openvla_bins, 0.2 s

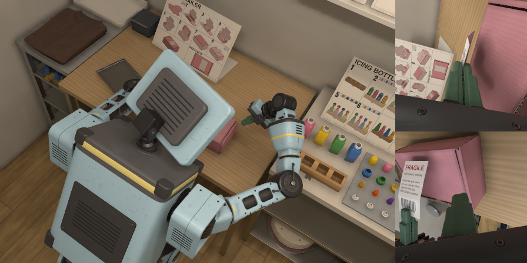R 193 -38 1628, -61 32 72, 67 70 26, 0. L 49 -75 1622, 41 -30 86, -32 84 44, 0. Base. Camera 1445, 7 -58 -81

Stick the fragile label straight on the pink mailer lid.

128 127 128 128 128 128 0 128 128 128 128 128 128 1 128 128 128
